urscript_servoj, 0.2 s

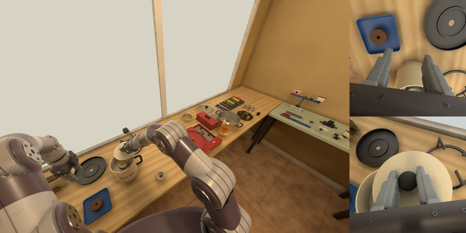R joints -32 32 29 79 110 20 53, 527 192 202, 42 64 -64, 83 -55 -1, 31. L joints 32 16 25 90 0 49 -118, 401 404 221, -1 0 -100, 100 7 -1, 50. Torso joints 705. Base. Camera 26 -17 812, 75 -17 -63, -22 -98 0
servoj([-0.5650, 0.5522, 0.5104, 1.3734, 1.9155, 0.3447, 0.9288]) # right
rq_move(171) # right
servoj([0.5615, 0.2862, 0.4297, 1.5710, -0.0024, 0.8583, -2.0630]) # left
rq_move(119) # left
set_torso([0.705])
set_base([0.000, 0.000, 0.0000])

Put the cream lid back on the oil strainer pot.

servoj([-0.6060, 0.4904, 0.5944, 1.3679, 2.0221, 0.3270, 0.8489]) # right
rq_move(255) # right
servoj([0.5628, 0.2845, 0.4303, 1.5727, -0.0018, 0.8573, -2.0647]) # left
set_base([0.000, 0.000, -0.0001])
